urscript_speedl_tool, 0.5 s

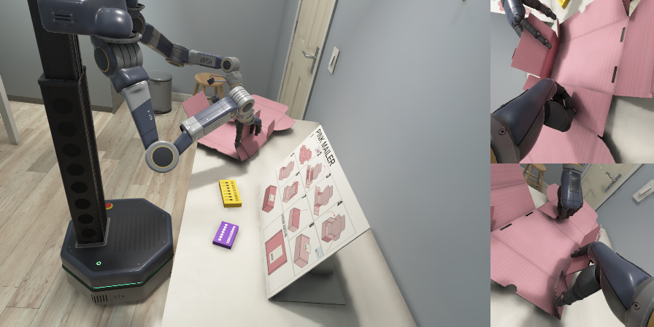R 78 584 1023, 2 100 5, 39 -5 92, 96, tips 15 -9 124, 22 95 127, 6 110 124, -19 104 122, -29 101 104. L 63 624 1259, 19 96 21, -35 -14 93, 0, tips 22 -56 93, 19 -48 110, 7 -44 67, -10 -41 60, -22 -40 54. Base. Camera 660, 8 56 82, 99 -15 0

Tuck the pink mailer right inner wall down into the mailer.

speedl(in_tool([0.040, -0.011, 0.000, -0.01, -0.02, 0.46]), a=5) # right
rq_move(10) # right
set_thumb([0.000, 0.000, 0.000]) # right
set_index([-0.003, 0.014, -0.005]) # right
set_middle([-0.006, -0.013, 0.003]) # right
set_ring([0.000, 0.000, 0.000]) # right
set_little([0.000, 0.000, 0.000]) # right
speedl(in_tool([-0.037, -0.008, 0.009, 0.00, 0.00, 0.00]), a=5) # left
rq_move(255) # left
set_thumb([0.000, 0.000, 0.000]) # left
set_index([0.000, 0.000, 0.000]) # left
set_middle([0.000, 0.000, 0.000]) # left
set_ring([0.000, 0.000, 0.000]) # left
set_little([0.000, 0.000, 0.000]) # left
set_base([0.000, 0.000, 0.000])
